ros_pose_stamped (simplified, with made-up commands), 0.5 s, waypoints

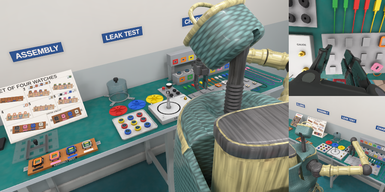R 682 -168 859, 1 -1 -100, 3 -100 1, 39. Base. Camera -402 283 1459, 87 -8 -49, -15 -98 -11
pose: {position: {x: 0.6817, y: -0.1684, z: 0.8594}, orientation: {x: 1.000, y: 0.013, z: 0.004, w: 0.004}}
gripper: {position: 0.0393}
base: {forward: 0.0000, left: 0.0000, turn_left: 0.000}

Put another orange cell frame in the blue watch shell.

pose: {position: {x: 0.7502, y: -0.2962, z: 0.8387}, orientation: {x: 0.991, y: 0.137, z: 0.003, w: 0.005}}
base: {forward: 0.0001, left: 0.0000, turn_left: 0.001}
